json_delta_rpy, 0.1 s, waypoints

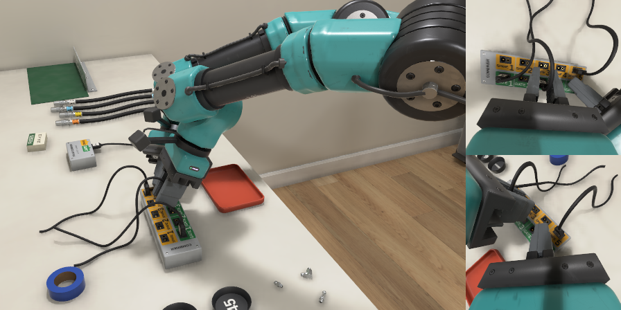R 841 -77 53, 13 84 -53, 99 -15 1, 0. L 816 -18 68, 44 21 -88, 44 -90 0, 16. Camera 637 653 551, 7 -86 -50, -100 -9 1

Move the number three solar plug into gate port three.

{"right": {"position": {"x": -1.5, "y": 1.6, "z": -11.7}, "rotation": {"roll": -0.6, "pitch": 0.6, "yaw": 0.0}}, "left": {"position": {"x": 0.7, "y": -0.7, "z": -7.5}, "rotation": {"roll": 0.4, "pitch": -0.5, "yaw": 0.0}, "grip": 0.00}}
